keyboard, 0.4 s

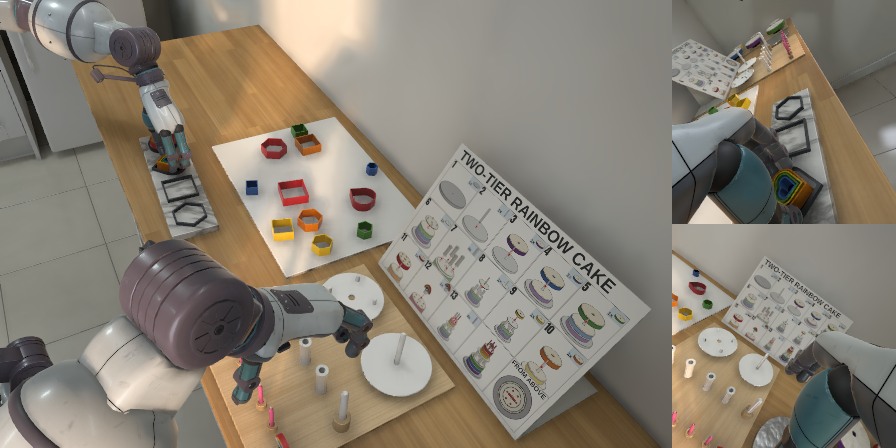R -14 583 352, 0 100 0, 84 0 54, 119, tips 21 -14 152, 30 130 154, 6 130 155. L -342 805 1020, 1 100 -2, -66 2 75, 44, tips 21 -25 153, 33 -89 154, 9 -89 154. Base. Camera 1711, 4 70 71, 100 -6 0

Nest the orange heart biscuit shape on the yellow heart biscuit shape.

L> z9 thumb 1 6 -1 index 0 -7 0 middle 0 -7 0
